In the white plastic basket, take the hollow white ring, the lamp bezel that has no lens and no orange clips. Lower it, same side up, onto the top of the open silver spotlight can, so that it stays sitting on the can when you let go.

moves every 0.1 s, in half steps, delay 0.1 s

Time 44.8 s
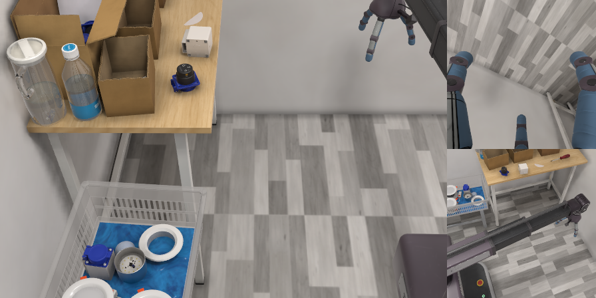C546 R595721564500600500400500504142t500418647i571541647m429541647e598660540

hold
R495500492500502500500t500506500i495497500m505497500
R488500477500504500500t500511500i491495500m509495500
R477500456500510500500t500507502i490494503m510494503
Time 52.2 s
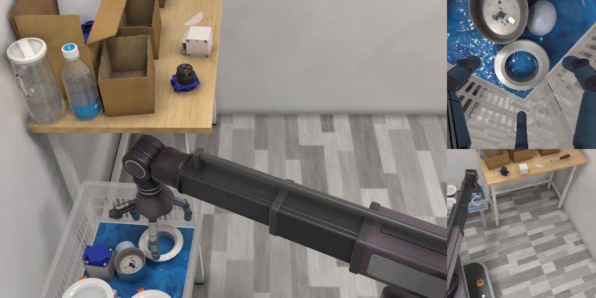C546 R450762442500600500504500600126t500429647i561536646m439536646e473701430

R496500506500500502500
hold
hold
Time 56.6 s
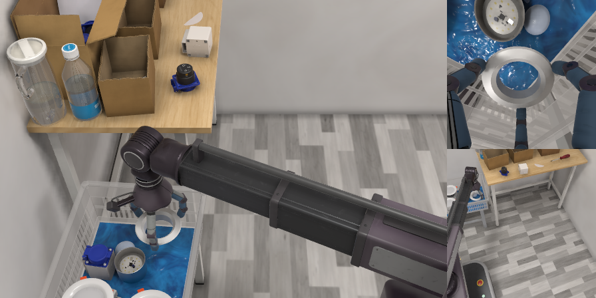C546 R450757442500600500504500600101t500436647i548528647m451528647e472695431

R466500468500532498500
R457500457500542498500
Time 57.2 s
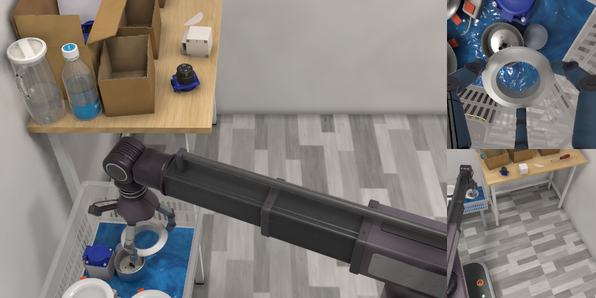C546 R441757433501600500534500594101t500436647i548528647m451528647e462695422

R464500464500534502500
R472500470500526500500
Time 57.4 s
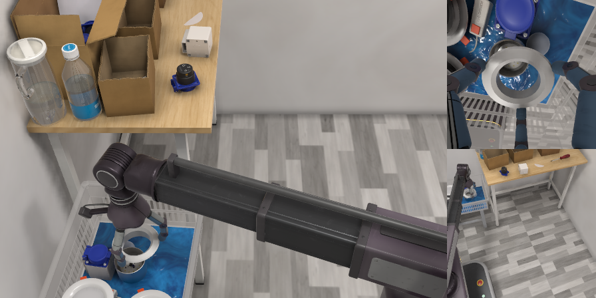C546 R436757428500600500547500588101t500436647i548528647m451528647e459695419

R483500483500516500500
hold
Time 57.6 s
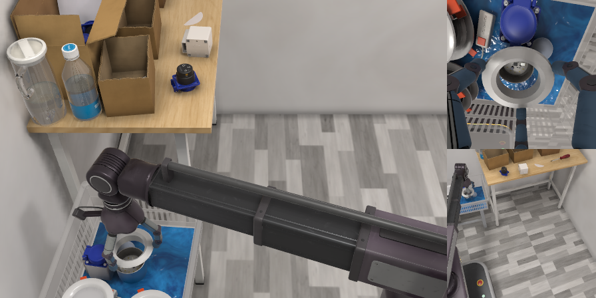C546 R435757427500600500551500586101t500436647i548528647m451528647e458695417

hold
hold
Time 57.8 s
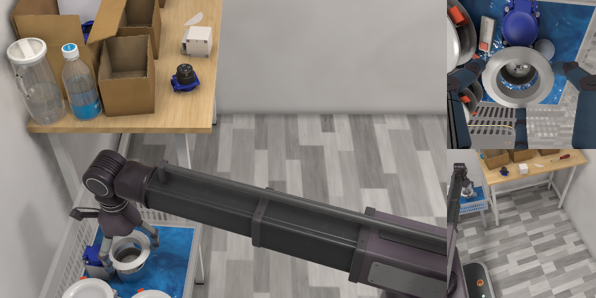C546 R434757426500600500553500585101t500436647i548528647m451528647e457695417

hold
R500510500e500510502
R500522500e500522502
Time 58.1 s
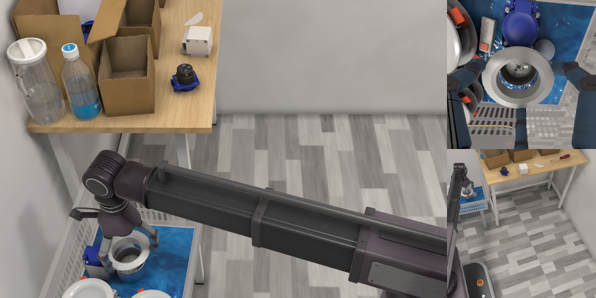C546 R434757426500600500553500585101t500436647i548528647m451528647e457695417

R500530500e500530502
R500526500e500526502
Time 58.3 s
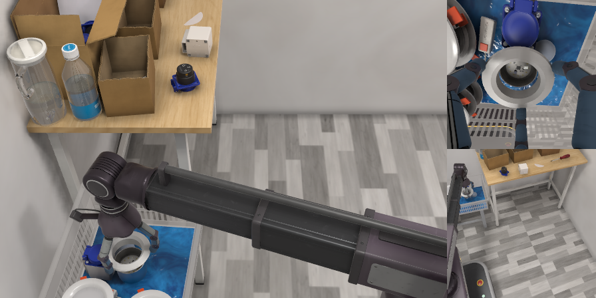C546 R434759426500600500553500585101t500436647i548528647m451528647e457698417

hold
hold
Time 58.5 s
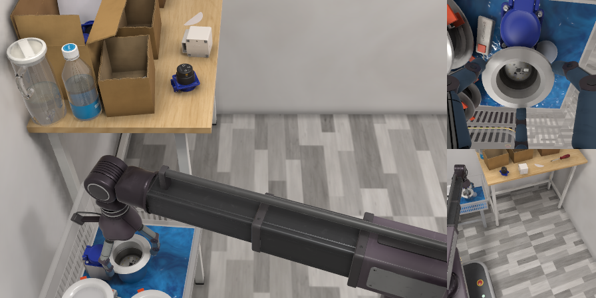C546 R434761426500600500553500585101t500436647i548528647m451528647e457700417

hold
Ri494495500m507496500
Rt500502500i497498500m503498500
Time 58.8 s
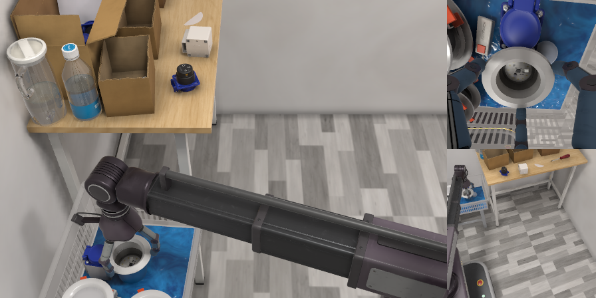C546 R434761426500600500553500585103t500435647i549528646m450528647e457700417

Rt500499500i500501500m499500500
Ri501501500m499501500
Rt500498500i501501500m499501500
Rt500498500i502501500m498501500
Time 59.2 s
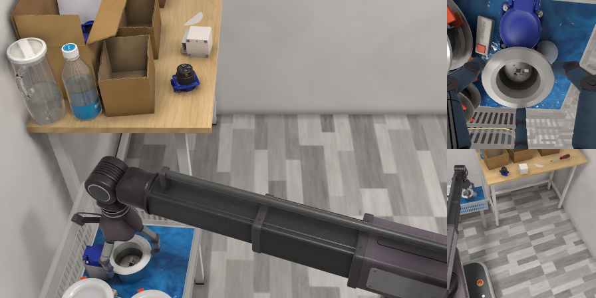C546 R434761426500600500553500585105t500434647i550529647m450528647e457700417

Rt500497500i503502500m497502500
Rt500495500i508505500m492505500
